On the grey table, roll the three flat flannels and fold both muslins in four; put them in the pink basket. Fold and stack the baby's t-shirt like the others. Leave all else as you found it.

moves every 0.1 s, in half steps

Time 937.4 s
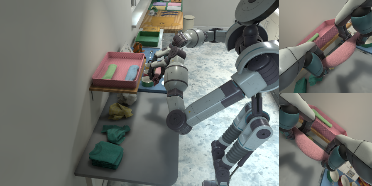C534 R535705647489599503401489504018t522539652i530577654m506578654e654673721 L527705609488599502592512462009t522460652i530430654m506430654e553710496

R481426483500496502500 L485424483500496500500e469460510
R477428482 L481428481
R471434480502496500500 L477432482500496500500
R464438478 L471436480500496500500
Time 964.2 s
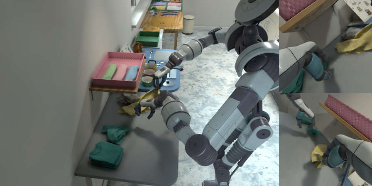C534 R534744638484598494410483460000t521544654i530563655m505562655e656674721 L507756570482598508589520458050t521477653i530407654m506407654e570705442

R531462508502506494500 L515494491498506498500
R531462510502506494500 L513496489
R533462508504506494500 L513496491500504496500
R533462510503506492500 L515496489500506496500
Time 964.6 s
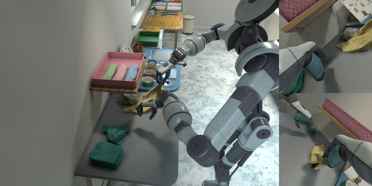C534 R541736640488599496408487464000t521544654i530563655m505562655e660666723 L510755568484598508588518455050t521477653i530407654m506407654e571704439

R528464506502506494500 L513496489
R516474505502504496500 L508498493
R508492501
hold
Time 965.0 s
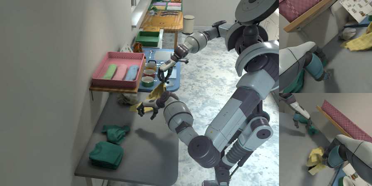C534 R544732641490599497406490466000t521544654i530563655m505562655e661661725 L512755567484598508587518454050t521477653i530407654m506407654e571703437

L500500500
hold
L500500500500502500500
L500500500
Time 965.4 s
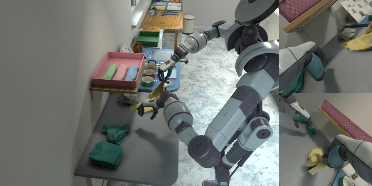C534 R544732641490599497406490466000t521544654i530563655m505562655e661661725 L512755567484598508587518453050t521477653i530407654m506407654e571703437

hold
hold
R495472484498500498500 L501496482504502496500
R490442467494500496500 L501492462509504491500
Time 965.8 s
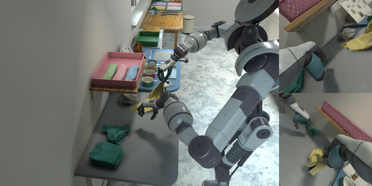C534 R544729639491599496406490466000t521544654i530563655m505562655e661662725 L512754565486599509586517453050t521477653i530407654m506407654e572702436

R487424457494500494500 L501490450513504489500
R489428455494498494500 L500494448515504489500e524460442
R489430455494498494500e460512495 L501494450513504489500
R487430459494500494500 L501492452513504489500
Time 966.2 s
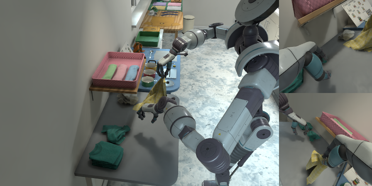C534 R542714630494599491406492466000t521544654i530563655m505562655e654664724 L513753555494598519586515452050t521477653i530407654m506407654e577694424

R485430459494500494500 L501492454513504489500
R487432457494498494500 L501496450513506489500
R487432455494498494500 L501494450515506489500
R489432453492500497500 L500492448515504489500
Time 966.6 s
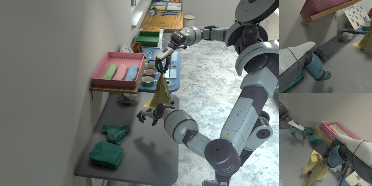C534 R539700621498599487406494466000t521544654i530563655m505562655e643668721 L513751546502596528586513450050t521477653i530407654m506407654e582686415

R488438449492500497500 L502494448515502487500
R488440447494500498500 L502494446515502487500
R488444445494498500500 L500494444515502487500
R488446443492498501500 L500496444515502487500
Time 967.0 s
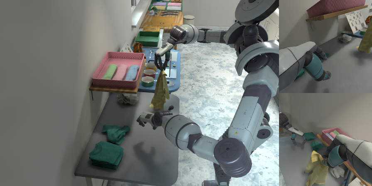C534 R537688610499598482406492466000t521544654i530563655m505562655e630672717 L514750536510592538586511450050t521477653i530407654m506407654e588677407

R490448441492500501500 L502496444515502487500
R490448441492500501500 L502494444515502487500
R490448441494498500500 L504496442515502487500
R488448441492498501500 L502496442515502487500e520460477
